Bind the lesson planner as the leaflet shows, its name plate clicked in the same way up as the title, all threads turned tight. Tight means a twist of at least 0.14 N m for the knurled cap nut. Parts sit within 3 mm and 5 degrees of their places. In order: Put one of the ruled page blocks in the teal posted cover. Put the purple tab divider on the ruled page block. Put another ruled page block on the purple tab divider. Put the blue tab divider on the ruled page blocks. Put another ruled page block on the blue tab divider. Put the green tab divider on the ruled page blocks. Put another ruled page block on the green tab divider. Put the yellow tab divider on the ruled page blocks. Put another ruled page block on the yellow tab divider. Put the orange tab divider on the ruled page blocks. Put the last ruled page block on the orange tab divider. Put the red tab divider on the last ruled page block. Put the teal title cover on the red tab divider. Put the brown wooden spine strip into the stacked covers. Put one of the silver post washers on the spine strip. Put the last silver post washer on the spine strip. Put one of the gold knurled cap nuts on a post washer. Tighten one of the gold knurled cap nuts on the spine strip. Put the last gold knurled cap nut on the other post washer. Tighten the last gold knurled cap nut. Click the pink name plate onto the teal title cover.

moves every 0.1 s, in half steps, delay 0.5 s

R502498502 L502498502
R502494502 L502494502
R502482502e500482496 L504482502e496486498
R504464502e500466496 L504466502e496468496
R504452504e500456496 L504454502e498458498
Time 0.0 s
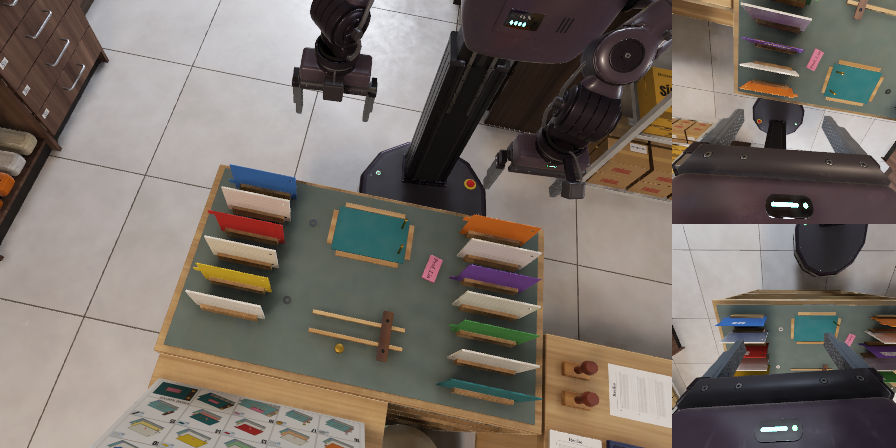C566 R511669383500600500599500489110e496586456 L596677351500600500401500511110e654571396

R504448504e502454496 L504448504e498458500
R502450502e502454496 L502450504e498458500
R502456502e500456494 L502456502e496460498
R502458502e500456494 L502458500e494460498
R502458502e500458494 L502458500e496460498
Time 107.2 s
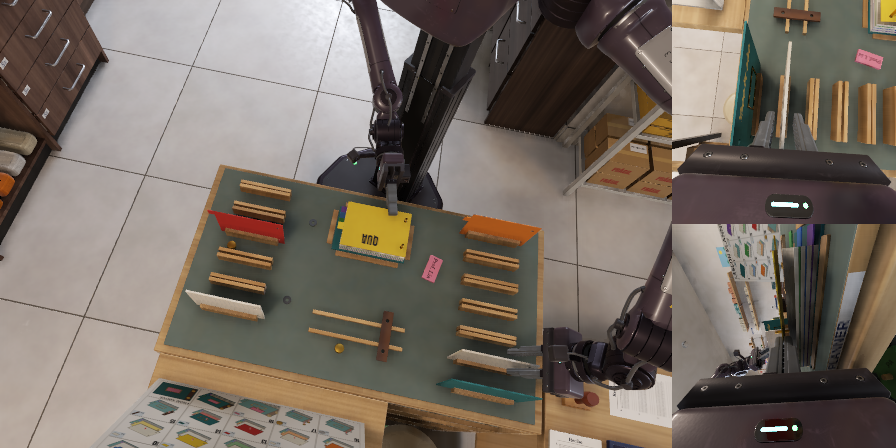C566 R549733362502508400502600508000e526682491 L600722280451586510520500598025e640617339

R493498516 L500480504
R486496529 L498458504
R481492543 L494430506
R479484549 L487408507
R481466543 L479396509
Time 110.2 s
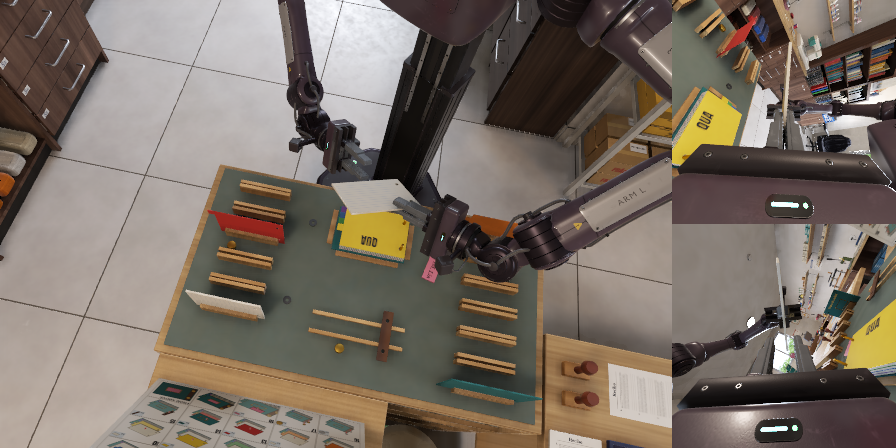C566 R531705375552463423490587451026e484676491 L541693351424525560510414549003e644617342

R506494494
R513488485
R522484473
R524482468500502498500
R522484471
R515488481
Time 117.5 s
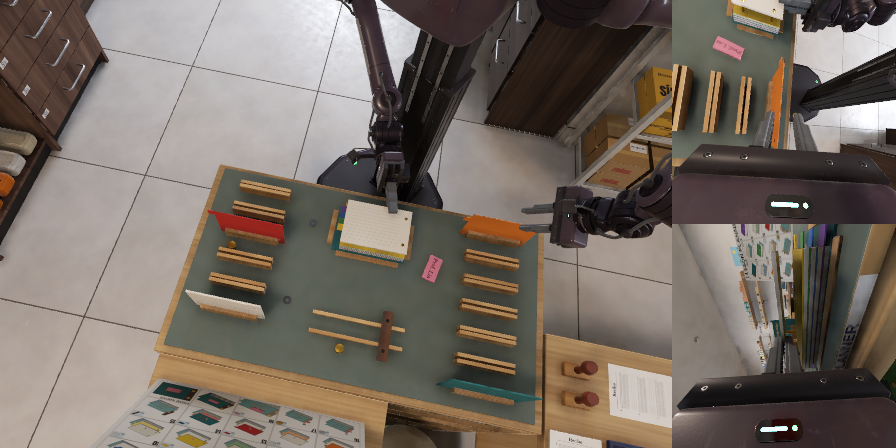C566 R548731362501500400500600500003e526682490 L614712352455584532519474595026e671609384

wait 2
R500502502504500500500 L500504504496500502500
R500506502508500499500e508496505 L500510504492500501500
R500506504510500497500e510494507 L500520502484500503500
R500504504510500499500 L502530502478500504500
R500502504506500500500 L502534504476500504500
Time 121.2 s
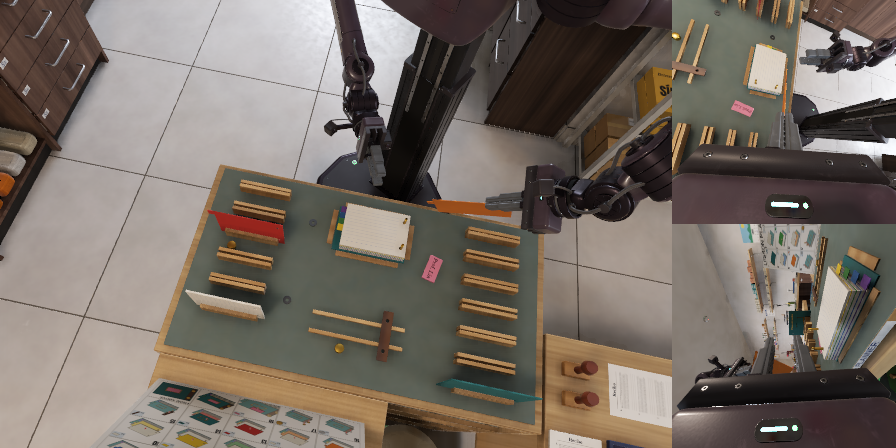C566 R539715375517493402495600492026e510677507 L583688348444576532514471595000e671609382

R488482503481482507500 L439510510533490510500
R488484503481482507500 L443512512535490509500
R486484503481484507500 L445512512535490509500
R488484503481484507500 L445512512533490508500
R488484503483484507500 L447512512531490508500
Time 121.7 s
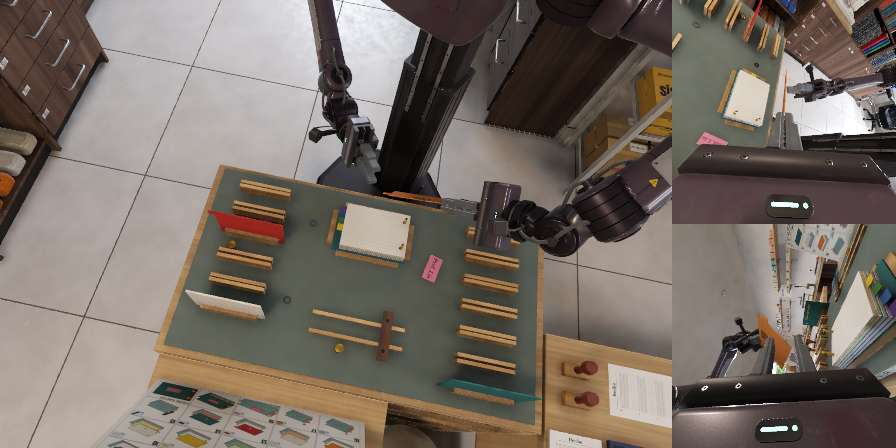C566 R535710375534477409490595472026e497678501 L561689348434555551510439579000e659611357

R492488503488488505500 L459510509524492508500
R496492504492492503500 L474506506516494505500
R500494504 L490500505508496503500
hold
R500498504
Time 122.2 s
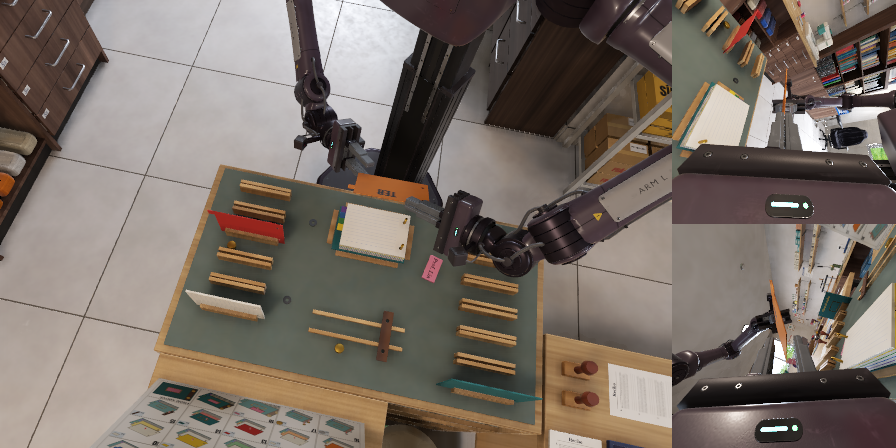C566 R531706375549465420490589455026e487677493 L545692351426531560509417555000e646614344

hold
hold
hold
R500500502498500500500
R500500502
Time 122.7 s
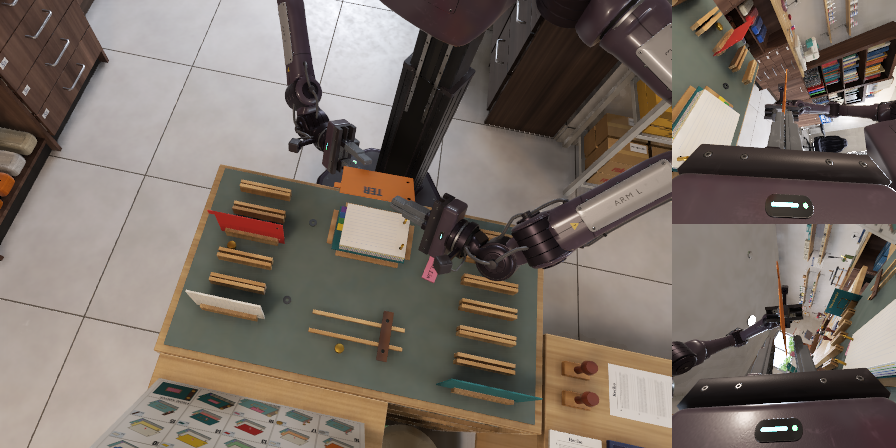C566 R531705375553463423490587451026e485677492 L542693351424525560510413549000e644615342

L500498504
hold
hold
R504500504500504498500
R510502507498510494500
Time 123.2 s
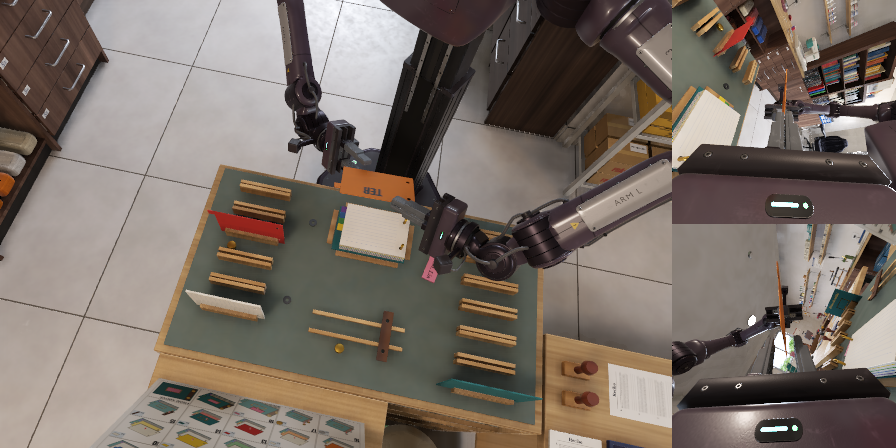C566 R531706375553463424490587451026e485677491 L542693351424525560510413549000e643615342

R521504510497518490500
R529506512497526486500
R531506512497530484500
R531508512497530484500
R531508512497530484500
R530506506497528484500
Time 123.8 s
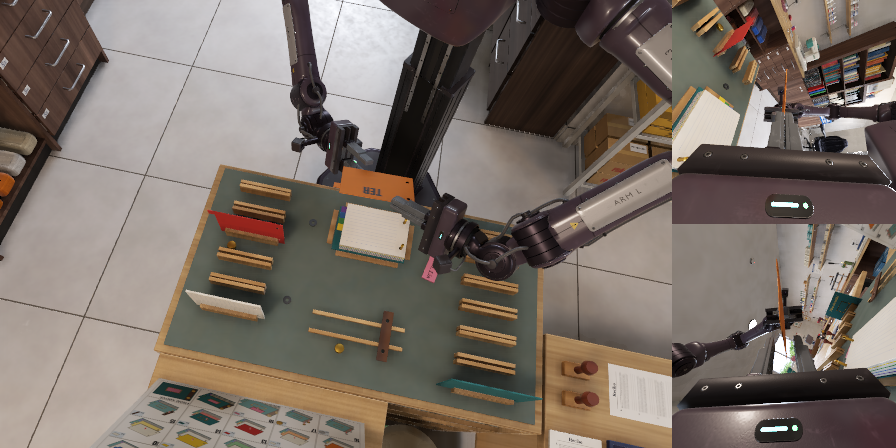C566 R532706375547461421490587451026e487678492 L541693351424525560510413549000e643615342

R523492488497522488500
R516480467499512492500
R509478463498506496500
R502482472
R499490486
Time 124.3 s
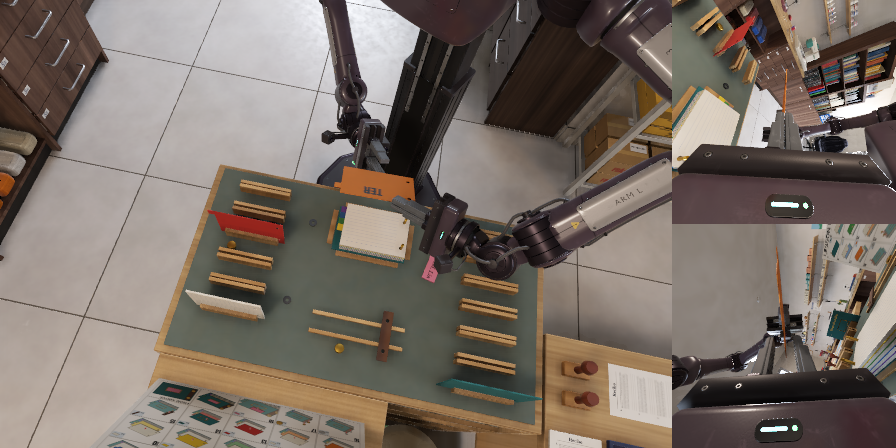C566 R542708378515453413490587451026e513681496 L542693351424525560510413549000e643616341

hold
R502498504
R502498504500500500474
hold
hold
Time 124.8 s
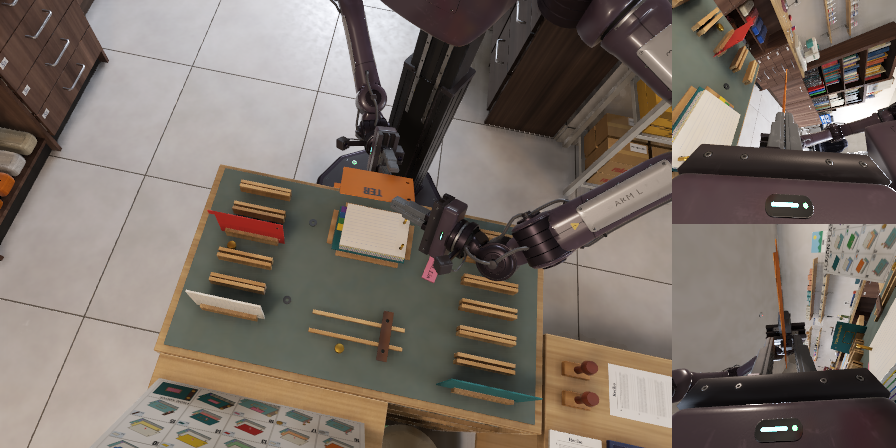C566 R544704370508451413490586451026e518682491 L541693351424525560510413549000e643616341

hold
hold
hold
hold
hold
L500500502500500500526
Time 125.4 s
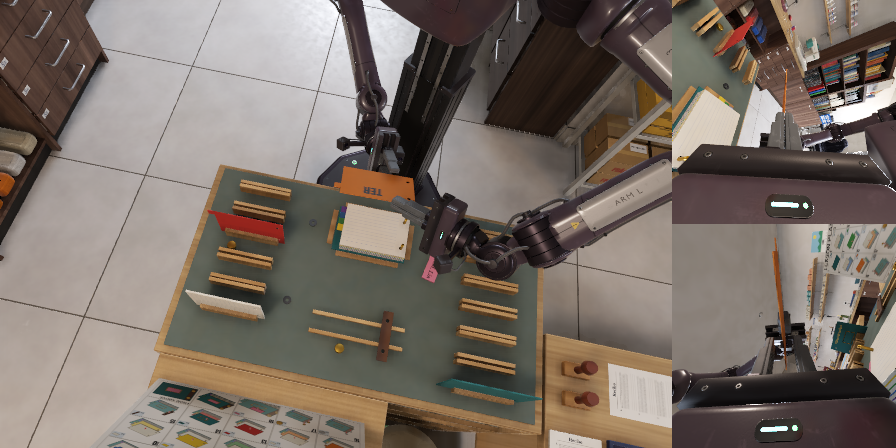C566 R544704370508451413490587451020e518682491 L542693351424525560510413549000e643616341

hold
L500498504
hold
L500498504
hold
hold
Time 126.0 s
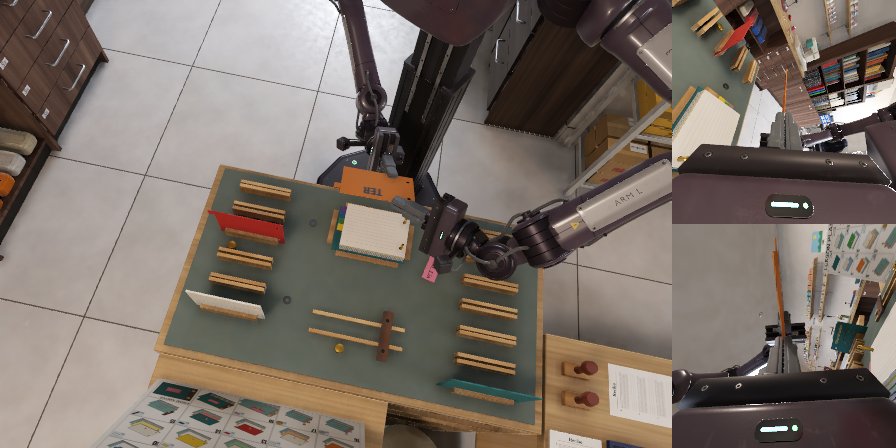C566 R544704370508451413490587451000e518682491 L541693351424525560510413549000e643616341

hold
L502498500
L509492491
R500500504 L516486479
R499506514502500500500 L526480466496502498500
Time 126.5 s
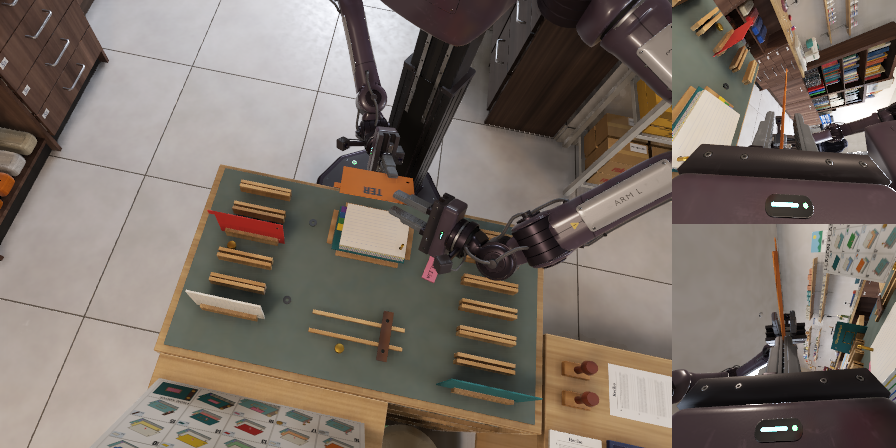C566 R544704370508451413490587451000e518682491 L541693351424525560510413549026e643616341

R499516520504500500500 L533478458492506495500
R501528512514500497500 L528490474484512493500
R504536496525502494500 L518504495479516488500
R507538484528502494500 L514510505475518486500
R508538478530502494500 L512510507475520486500
R510538477531502492500 L514510507475520486500
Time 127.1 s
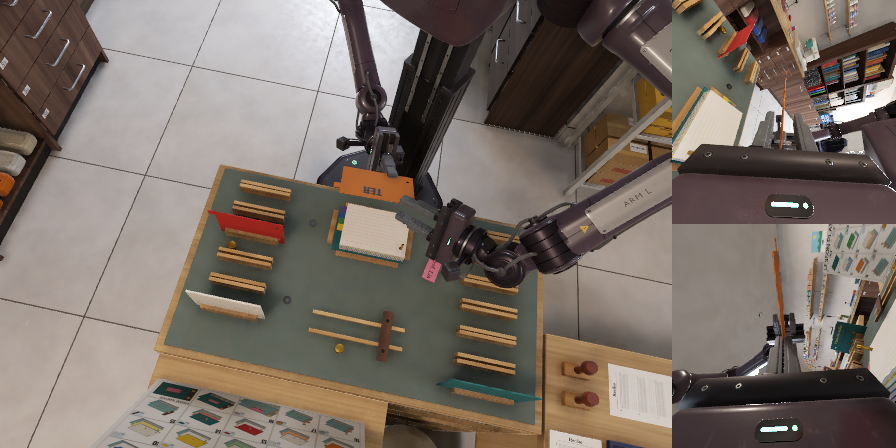C566 R544705371508453412490587452000e518682493 L546690345425527560509414551026e646614343

R510538477531504492500 L514510507473520486500
R510536479530504494500 L514510507473520486500
R509534481528502494500e526498496 L514508505475520486500
R505526486520500495500 L514508505475520486500
R505514492512500497500 L514508503477518486500
